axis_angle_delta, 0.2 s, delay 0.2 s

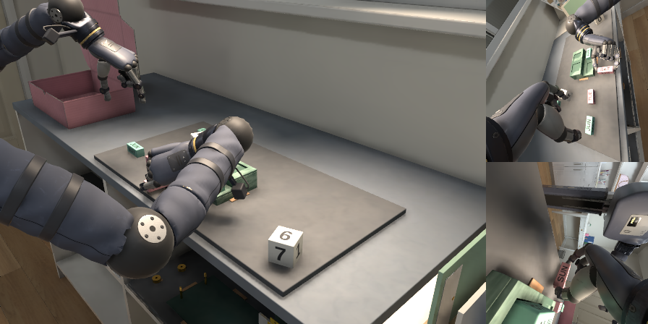R 482 -90 36, 11 80 -59, -99 11 -3, 34, tips 15 13 124, 15 77 125, 6 45 63, -10 43 56, -22 41 51. L 518 94 175, 11 9 -99, -59 81 1, 49, tips 15 -3 125, 15 -90 125, 6 -43 74, -10 -40 66, -21 -39 59. Camera 79 -845 487, 58 68 -44, 75 -66 -2

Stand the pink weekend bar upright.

right position: 0.1 -0.3 -0.1; rotation: 0.55 0.23 0.80 7.6; gripper: 1.8; thumb: 0.1 2.4 -0.4; index: 0.2 -2.2 -0.5; middle: 0.0 0.0 0.0; ring: 0.0 -0.1 0.0; little: 0.1 0.0 0.0
left position: 0.0 0.0 0.0; gripper: 5.0; thumb: -0.1 0.1 0.0; index: 0.0 0.0 0.0; middle: 0.0 0.0 -0.1; ring: 0.0 0.0 0.0; little: 0.0 0.0 0.0
